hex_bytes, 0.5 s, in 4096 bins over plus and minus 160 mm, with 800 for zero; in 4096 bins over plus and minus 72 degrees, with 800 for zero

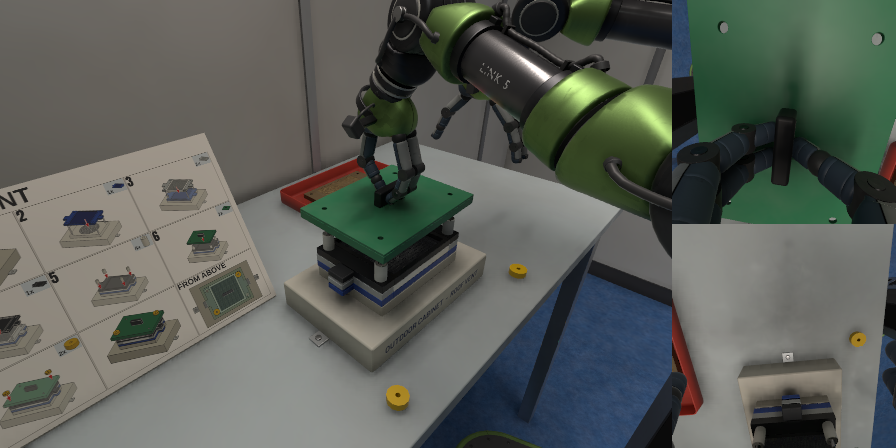R 247 268 694, 0 100 0, 68 0 -73, 126, tips 0 -85 139, 12 84 140, -12 84 140. L 69 270 528, 6 100 -7, -69 9 72, 7, tips 0 13 144, 12 -12 146, -12 -12 146. Base. Camera 467, -2 53 85, 100 4 0

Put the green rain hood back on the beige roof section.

8008008008008008000008008008008008008008008008007FF8008347FA7FC7FEFFF80080080080080A7EB800800800800800800
